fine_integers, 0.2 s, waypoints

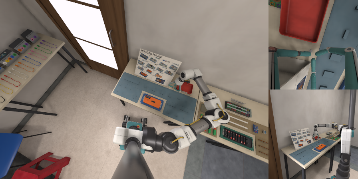R 566 -366 13, 0 0 -100, -87 50 0, 16, tips 0 -15 168, 13 7 167, -12 7 167. Base. Camera 122 -1 949, 36 6 -93, 15 -99 -1
56569,-36597,1267,15736,-27159,4,1642,0,-1477,16770,1285,695,16735,-1241,741,16737,0,0,0

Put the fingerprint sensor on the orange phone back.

56564,-36619,343,15729,-27185,30,1678,0,-1495,16779,1281,699,16774,-1260,762,16751,-3,-22,0
